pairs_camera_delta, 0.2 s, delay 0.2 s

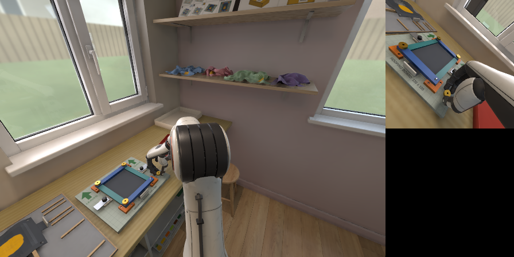R -190 241 826, 0 87 48, -96 -15 26, 16, tips 21 48 176, 34 85 178, 8 84 176, -14 61 79, -31 59 72. Base. Camera 1452, 0 -87 -49

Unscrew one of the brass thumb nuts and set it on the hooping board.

position x=+0 y=+1 z=+0 rotation rx=+0.0 ry=-0.1 rz=-0.2 grip=+5 thumb thumb_x=+0 thumb_y=-3 thumb_z=+0 index index_x=+0 index_y=+3 index_z=+0 middle middle_x=+0 middle_y=+3 middle_z=+0 ring ring_x=+0 ring_y=+0 ring_z=+0 little little_x=+1 little_y=+0 little_z=+0 | base forward=+0 left=+0 turn_left=+0.0
